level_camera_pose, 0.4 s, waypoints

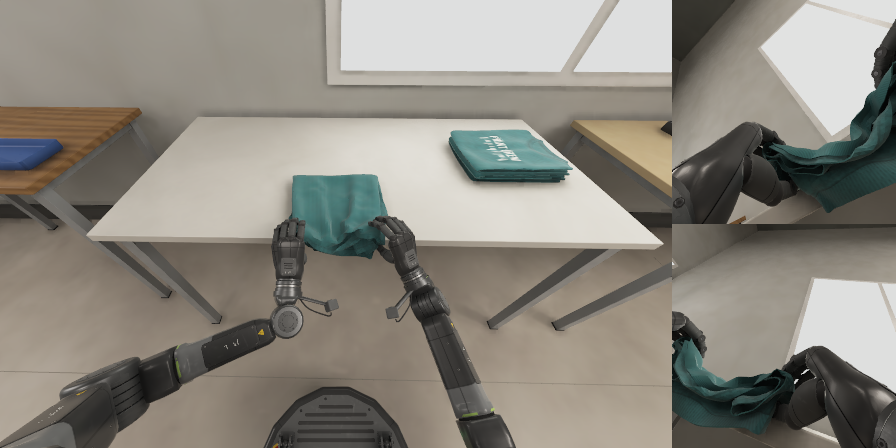R 99 473 398, -56 20 80, 1 -97 25, 29, tips 15 25 124, 21 69 125, 4 70 125, -13 69 122, -28 72 109. L -93 475 400, 1 24 97, 0 97 -24, 31, tips 15 -23 125, 21 -69 125, 4 -69 125, -13 -69 122, -28 -71 109. Base. Head 0 42. Camera 1309, 0 75 67, 100 0 0
R525618349444520580501403525029t500500500i500500500m500500500r500500500l500500500 L477619350501524597500597476031t500500500i500500500m500500500r500500500l500500500 B500500500 E500500

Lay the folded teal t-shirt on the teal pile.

R524619349444520580501403525022t500507499i500495499m500497499r500495500l501494500 L478620350501525597500597475000t501480495i500512498m500508498r500507500l500508500
